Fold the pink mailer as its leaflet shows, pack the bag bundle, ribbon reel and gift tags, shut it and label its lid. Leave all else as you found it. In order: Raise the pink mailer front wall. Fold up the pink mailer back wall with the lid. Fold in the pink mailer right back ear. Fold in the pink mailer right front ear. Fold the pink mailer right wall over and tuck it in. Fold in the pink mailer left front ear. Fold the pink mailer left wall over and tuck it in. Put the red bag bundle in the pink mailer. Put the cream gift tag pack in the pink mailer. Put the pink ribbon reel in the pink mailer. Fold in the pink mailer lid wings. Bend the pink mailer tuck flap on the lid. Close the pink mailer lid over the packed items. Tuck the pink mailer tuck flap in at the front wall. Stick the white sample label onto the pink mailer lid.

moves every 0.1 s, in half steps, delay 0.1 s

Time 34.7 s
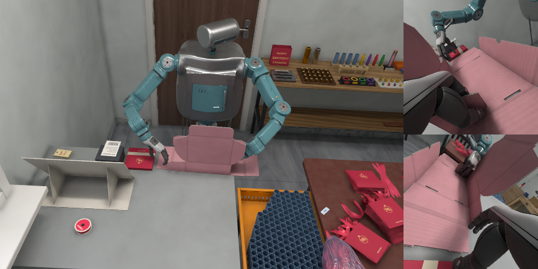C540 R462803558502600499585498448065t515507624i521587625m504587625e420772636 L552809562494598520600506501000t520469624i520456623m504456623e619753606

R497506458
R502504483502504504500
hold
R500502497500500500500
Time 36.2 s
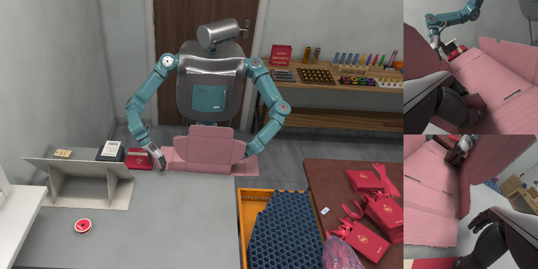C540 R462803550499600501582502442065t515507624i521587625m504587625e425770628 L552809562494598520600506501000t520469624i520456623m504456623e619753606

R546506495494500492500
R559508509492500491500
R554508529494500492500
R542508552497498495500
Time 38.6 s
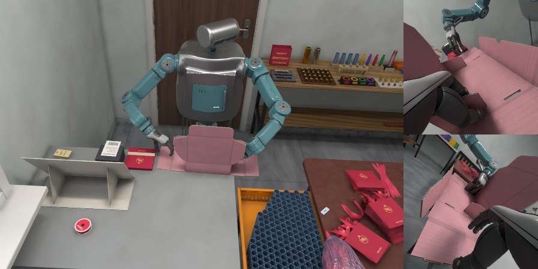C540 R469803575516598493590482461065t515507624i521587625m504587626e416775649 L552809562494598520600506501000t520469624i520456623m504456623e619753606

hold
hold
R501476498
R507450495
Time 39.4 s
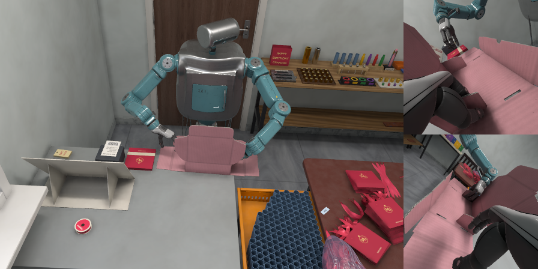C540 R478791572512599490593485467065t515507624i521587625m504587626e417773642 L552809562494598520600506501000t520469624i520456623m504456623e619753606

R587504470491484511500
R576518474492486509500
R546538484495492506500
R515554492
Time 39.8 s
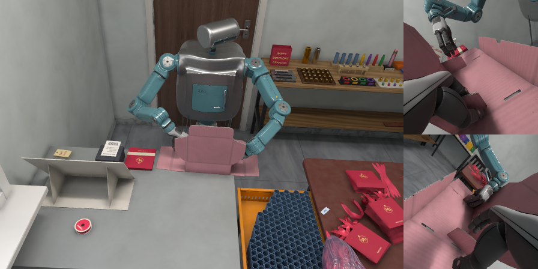C540 R495793567506599485597491478065t515507624i521587625m504587626e429774629 L552809562494598520600506501000t520469624i520456623m504456623e619753606

R490548499
R479532503
R476516503
R479504503
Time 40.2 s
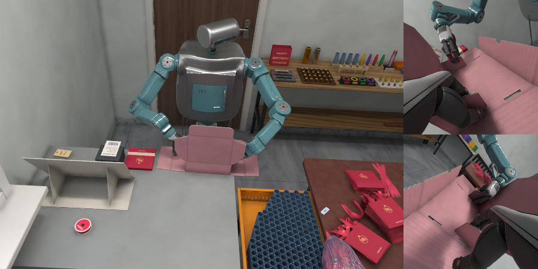C540 R493801567506599485597491478066t515507624i521587625m504588626e429777632 L552809562494598520600506501000t520469624i520456623m504456623e619753606

R489480501m500499499
R496456499m500498499
R486440498503504500500m500497499
R467440501507508498500
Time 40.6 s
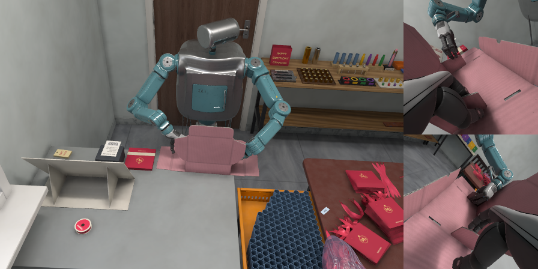C540 R491796568506599485597491478066t515507624i521587625m504588625e427775632 L552809562494598520600506501000t520469624i520456623m504456623e619753606

R436464503513514498500m500499500
R411490505517520496500
R410502506517520496500m500501500
R428504503513516498500
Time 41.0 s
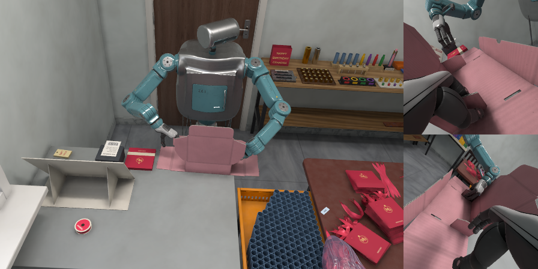C540 R476788569507600493594491466065t515507624i521587625m504586625e420770634 L552809562494598520600506501000t520469624i520456623m504456623e619753606

R460504500507508501500
R486502498
hold
hold
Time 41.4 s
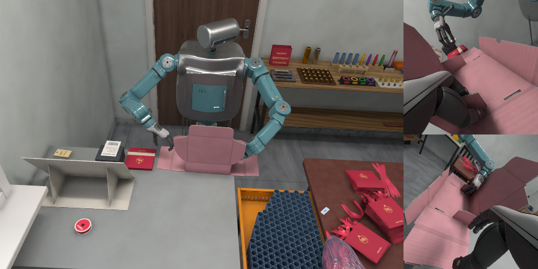C540 R469788570507600497592493461065t515507624i521587625m504587625e415768638 L552809562494598520600506501000t520469624i520456623m504456623e619753606

R492514522e492508525
R479526548
R468536573501498498500
R463540585501496498500
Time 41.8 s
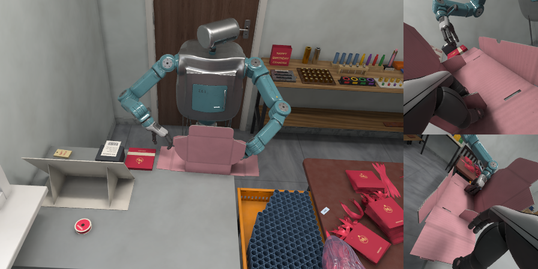C540 R466791577507600497592493461065t515507624i521587625m504587625e413769643 L552809562494598520600506501000t520469624i520456623m504456623e619753606

R467542593502496501500
R475540595502494501500
R497534598e478478598
R517530600503494500500e489486591
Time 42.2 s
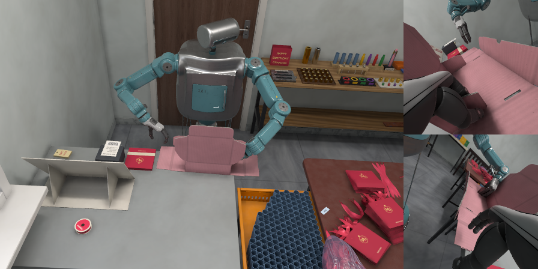C540 R460799597507600497593493464065t515507624i521587625m504587625e404765665 L552809562494598520600506501000t520469624i520456623m504456623e619753606

R532528600503494500500e500492585
R543526588503494500500
R556518539502496501500
R564510482
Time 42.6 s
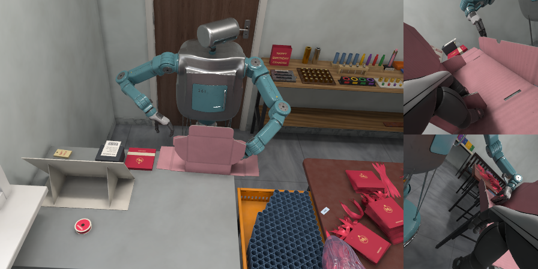C540 R467805617507600498594493468065t515507624i521587625m504587625e403763683 L552809562494598520600506501000t520469624i520456623m504456623e619753606

R540498436501498498500
R510490416e523536419
R501488408e528534416
R514488408m500500501e535530414
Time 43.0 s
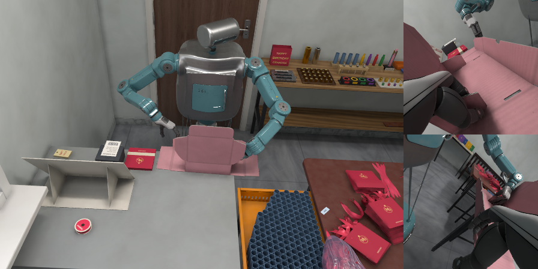C540 R474804604507600498595493469065t515507624i521587625m504587625e407770669 L552809562494598520600506501000t520469624i520456623m504456623e619753606

R534488415e544528413
R550488427
R570490447
R581492468
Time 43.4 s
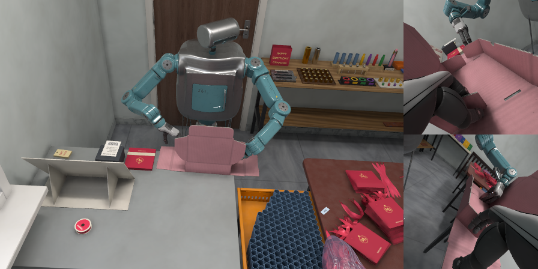C540 R482801588507600498595493469065t515507624i521587625m504586626e416776651 L552809562494598520600506501000t520469623i520456623m504456622e619753606

R585498494
R579504513
R562508520
R541508517
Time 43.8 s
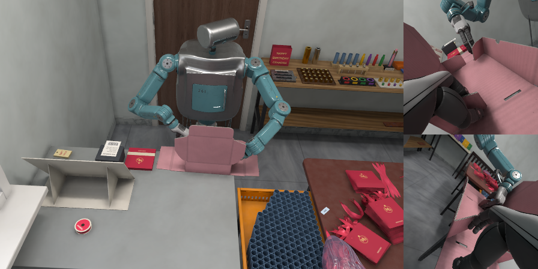C540 R497800587507600498595493469065t515507624i521586625m504587626e426781642 L552809562494598520600506501000t520469623i520456623m504456622e619753606

R503502500500500500500i500501500
R466496481
R433496476
R414502483
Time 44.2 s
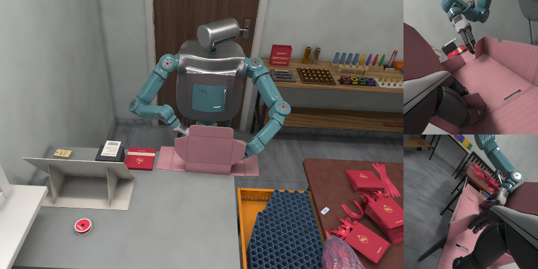C540 R497800587507600498595493468065t515507624i521587625m504587626e427781641 L552809562494598520600506501000t520469623i520456623m504456622e619753606

R403510492497502492500e446482556
R399516500493506483500e447484579
R408518505493508478500e456486584
R425518506492508479500
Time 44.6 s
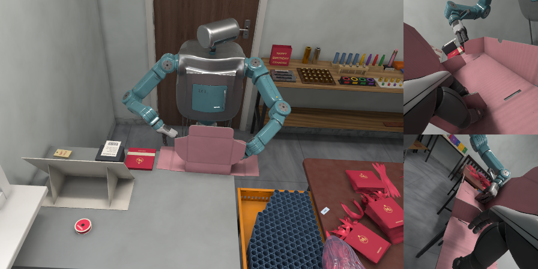C540 R480802586513599495593486467065t515507624i521587625m504587626e416777652 L552809562494598520600506501000t520468623i520456623m504456622e619753606

R456512504495504488500
R484506500
hold
hold
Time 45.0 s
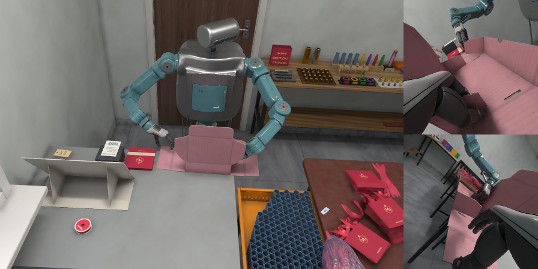C540 R470804587523597491590475465065t515507624i521587625m504587626e412775663 L552809562494598520600506501000t520468623i520456623m504456622e619753606

hold
hold
R485508514496502489500
R468514533490504475500
R454520550485508466500
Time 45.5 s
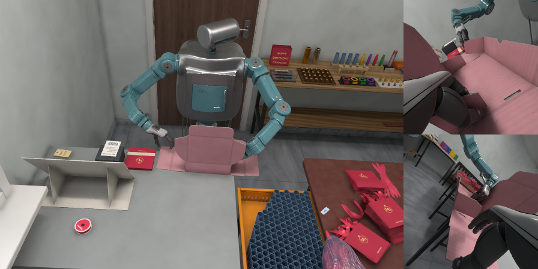C540 R468804590528595489588470465065t515507624i521587625m504587626e411775665 L552809562494598520600506501000t520468623i520456623m504456622e619753606

R446524556483510459500
R443530556480510456500
R447538552480508456500
R465560531480506456500
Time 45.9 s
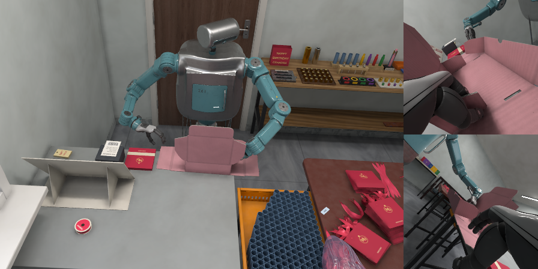C540 R459808600551583476575444465065t515507624i521587625m504587626e417779687 L552809562494598520600506501000t520468623i520456623m504456622e619753606

R486582507480504459500
R508596485480500462500
R521594473482498469500
R530554465490500481500
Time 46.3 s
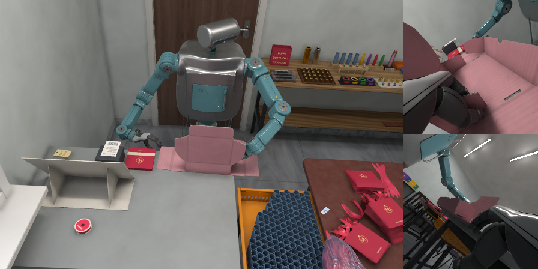C540 R455823602572559463552419473065t515507624i521587625m504587626e430790684 L552809562494598520600506501000t520468623i520456623m504456622e619753606

R532510464498500493500
R520476475502500501500
R506456487502500504500
R501446496503500505500
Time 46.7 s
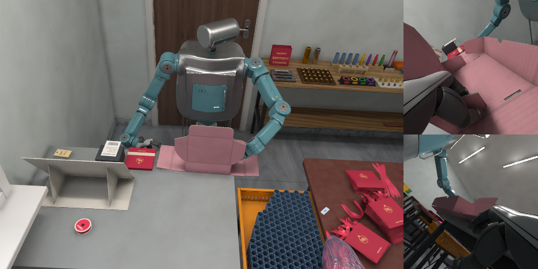C540 R461825596577550460545414477065t515507624i521587625m504587626e435794675 L552809562494598520600506501000t520469623i520456623m504456622e619753606

R503444497m500500499
R508440494502498501500e482488521
R514436491
R522436490500496497500m500502500
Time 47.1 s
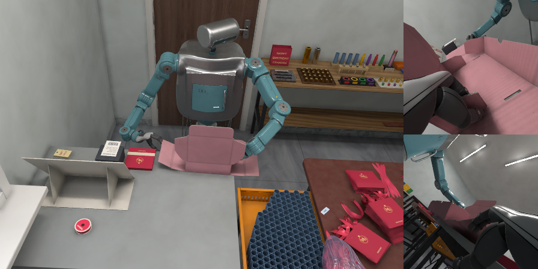C540 R462814596576553461547415476064t515507624i521587625m504585625e432792681 L552809562494598520600506501000t520468623i520456623m504456622e619753606

R530436489498496496500
R545438488501496490500m500503500
R556444491506498484500
R561460494514502475500
